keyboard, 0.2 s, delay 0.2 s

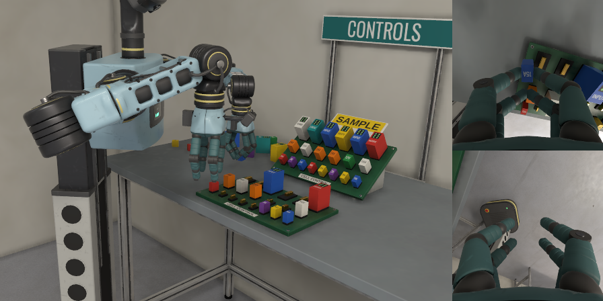R -29 319 927, 0 100 0, -16 0 -99, 36, tips 18 -26 131, 19 26 131, -19 26 131, -19 -26 131. L 51 443 1442, -1 100 2, 85 2 -52, 9, tips 19 12 129, 19 -13 130, -19 -6 127, -19 4 127. Base. Camera 541, 1 28 96, 100 -2 0

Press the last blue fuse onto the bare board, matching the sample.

R> x1 L> a9 f4 s52 e4 x9
